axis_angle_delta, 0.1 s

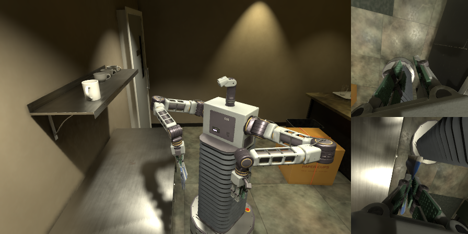R 488 -28 146, -10 10 -99, -69 71 15, 4. L 457 361 140, 0 -1 -100, 96 -27 0, 29. Camera 1216 728 944, -62 -67 -41, -73 68 -3

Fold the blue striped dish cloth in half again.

right position: 1.3 -0.9 -3.7; rotation: 0.75 0.66 0.08 6.6; gripper: 0.5
left position: 0.0 -0.1 0.0; rotation: 0.92 0.40 0.00 0.1
